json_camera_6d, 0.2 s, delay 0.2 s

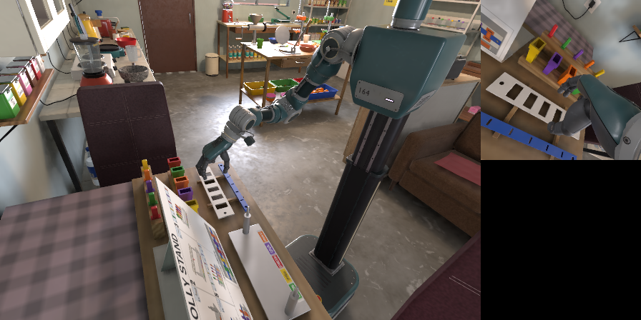R -93 46 908, -5 81 59, -91 19 -35, 64, tips 15 7 124, 24 86 126, 6 87 125, -9 40 66, -21 39 60. Camera 673, 6 -81 -58
{"arm": {"position": [-0.093, 0.046, 0.908], "rotation": [0.401, 0.555, -0.729, -0.915, 0.195, -0.354], "gripper": 0.064, "thumb": [0.015, 0.007, 0.124], "index": [0.024, 0.086, 0.126], "middle": [0.006, 0.087, 0.125], "ring": [-0.009, 0.040, 0.066], "little": [-0.021, 0.039, 0.060]}}

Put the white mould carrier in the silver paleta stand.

{"arm": {"position": [-0.099, 0.079, 0.925], "rotation": [0.401, 0.547, -0.734, -0.914, 0.188, -0.359], "gripper": 0.065, "thumb": [0.015, 0.007, 0.124], "index": [0.024, 0.087, 0.126], "middle": [0.006, 0.086, 0.125], "ring": [-0.009, 0.040, 0.067], "little": [-0.021, 0.039, 0.060]}}
